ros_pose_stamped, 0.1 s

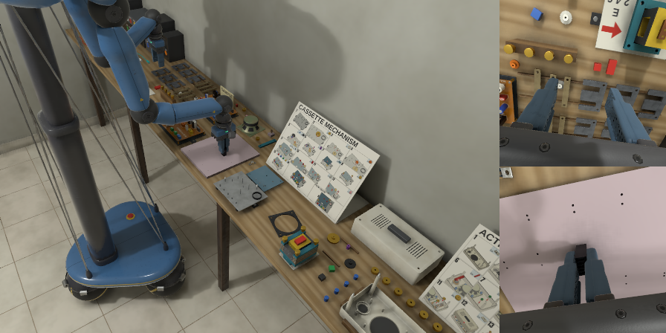R 445 -252 33, 0 0 -100, -100 -2 0, 13. L 446 369 180, 0 0 -100, 0 100 0, 60. Base. Camera -253 -1360 1068, 46 60 -65, 82 -58 4
right_pose: {position: {x: 0.4451, y: -0.2518, z: 0.0331}, orientation: {x: 0.713, y: -0.701, z: 0.001, w: 0.002}}
right_gripper: {position: 0.0126}
left_pose: {position: {x: 0.4458, y: 0.3695, z: 0.1801}, orientation: {x: -0.001, y: -1.000, z: 0.000, w: 0.002}}
left_gripper: {position: 0.0596}
base: {forward: 0.0000, left: 0.0000, turn_left: 0.000}

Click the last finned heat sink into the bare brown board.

right_pose: {position: {x: 0.4452, y: -0.2518, z: 0.0423}, orientation: {x: 0.713, y: -0.701, z: 0.002, w: 0.002}}
right_gripper: {position: 0.0000}
base: {forward: -0.0001, left: 0.0000, turn_left: 0.000}
